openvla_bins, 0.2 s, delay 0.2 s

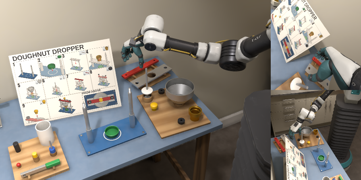R -9 -120 1438, 5 78 63, -75 -39 54, 71, tips 15 4 124, 21 90 125, 4 90 126, -13 90 121, -27 91 108. Base. Camera 1000, -5 -77 -63

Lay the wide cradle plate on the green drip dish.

148 127 159 129 138 136 190 128 128 128 128 128 128 128 128 128 128 128 128 128 128 128 128 128 128
